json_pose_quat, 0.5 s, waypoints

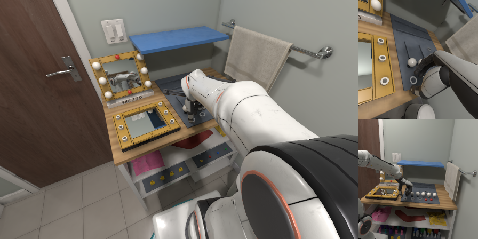R 515 -120 63, -1 1 -100, 83 -56 -2, 40, tips 21 36 177, 34 97 178, 9 97 178, -14 57 94, -31 56 84. Base. Head -20 45. Camera 17 129 584, 67 -24 -71, -34 -94 0
{"arm": {"position": [0.515, -0.120, 0.063], "rotation": [0.009, -0.883, -0.469, 0.003], "gripper": 0.040, "thumb": [0.021, 0.036, 0.177], "index": [0.034, 0.097, 0.178], "middle": [0.009, 0.097, 0.178], "ring": [-0.014, 0.057, 0.094], "little": [-0.031, 0.056, 0.084]}, "base": [0.000, 0.000, 0.000], "head": [-0.342, 0.784]}

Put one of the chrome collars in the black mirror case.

{"arm": {"position": [0.523, -0.125, 0.027], "rotation": [0.005, -0.885, -0.465, 0.004], "index": [0.034, 0.096, 0.178], "middle": [0.009, 0.096, 0.178], "little": [-0.030, 0.056, 0.083]}, "head": [-0.341, 0.784]}
